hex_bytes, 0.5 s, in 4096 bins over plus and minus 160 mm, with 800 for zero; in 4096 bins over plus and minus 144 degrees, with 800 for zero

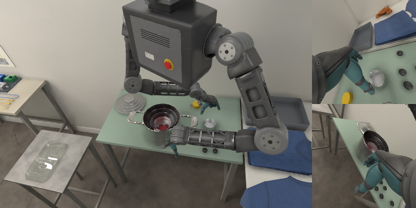R -13 956 593, 6 99 -16, -31 17 93, 79, tips 15 0 124, 21 93 125, 4 94 126, -12 94 122. L 240 994 882, 0 100 -2, -98 0 -22, 72, tips 15 12 123, 15 -106 124, 6 -44 74, -10 -40 66. Base. Camera 1171, -8 71 70, 99 11 0

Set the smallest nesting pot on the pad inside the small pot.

8008008008008008002E88008008008008008008008008008008008008177BDBD77FD7FE7E53FA800800800800800800800800800800800800800800800
